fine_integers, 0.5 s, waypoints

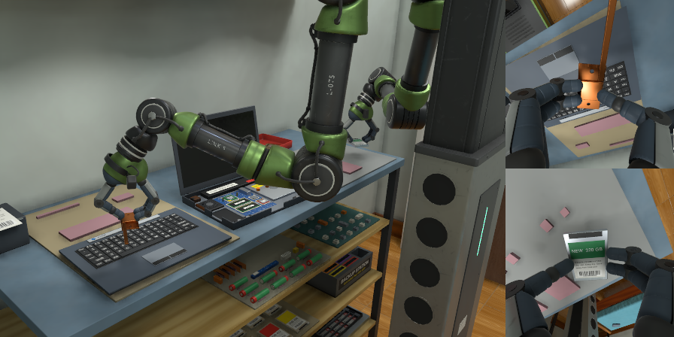R 418 -520 912, 0 0 -100, -55 -84 0, 41, tips 0 -29 129, 12 29 131, -12 29 130. L 404 467 965, 0 1 -100, 50 86 1, 19, tips 0 18 129, 12 -17 131, -12 -17 131. Base. Camera -410 977 1441, 62 -70 -36, -74 -67 2
41776,-51972,91246,-30095,8999,30,4137,0,-2939,12883,1152,2909,13053,-1151,2908,13049,40392,46732,96523,-8179,-30328,-112,1856,0,1835,12879,1151,-1731,13102,-1152,-1731,13068,0,0,0

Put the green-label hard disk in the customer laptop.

41641,-51529,91684,-30132,9013,-13,2667,0,-2095,12532,1152,2256,12843,-1152,2255,12839,40233,47211,96368,-8185,-30353,-51,384,0,1136,12558,1152,-1245,12906,-1152,-1044,12686,-2912,10412,-37
